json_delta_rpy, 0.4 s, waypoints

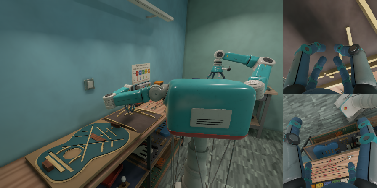R 371 -195 346, 0 0 -100, 0 100 0, 126, tips 0 -73 123, 72 0 123, 0 72 123, -72 0 123. L 318 530 72, 0 0 -100, 20 98 0, 26, tips 0 20 123, 20 0 123, 0 -20 123, -20 0 123. Base. Camera -768 256 556, 95 14 -28, 14 -99 -2

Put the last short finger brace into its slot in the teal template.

{"right": {"position": {"x": 0.1, "y": 0.0, "z": -0.3}, "rotation": {"roll": 0.0, "pitch": 0.1, "yaw": 0.0}}, "left": {"position": {"x": 46.9, "y": -16.2, "z": -6.8}, "rotation": {"roll": 0.2, "pitch": -0.2, "yaw": 9.1}, "thumb": {"thumb_x": 0.0, "thumb_y": -0.2, "thumb_z": 0.0}, "index": {"index_x": 0.3, "index_y": 0.0, "index_z": 0.1}, "middle": {"middle_x": 0.0, "middle_y": -0.3, "middle_z": 0.1}, "ring": {"ring_x": -0.1, "ring_y": 0.0, "ring_z": 0.0}}, "base": {"forward": 0.2, "left": 0.0, "turn_left": 0.0}}
